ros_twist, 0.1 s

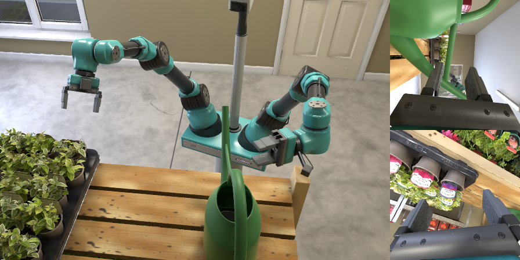R 730 -315 1440, 65 15 -74, -63 66 -42, 94. L 728 299 1468, 71 -70 5, -12 -6 99, 43. Camera 1468 432 2232, -67 -30 -68, -40 92 -1

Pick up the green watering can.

right_twist: {linear: {x: 0.000, y: 0.000, z: 0.000}, angular: {x: 0.00, y: 0.00, z: 0.00}}
right_gripper: {position: 0.094}
left_twist: {linear: {x: 0.035, y: -0.029, z: -0.008}, angular: {x: 0.00, y: 0.00, z: 0.00}}
left_gripper: {position: 0.043}
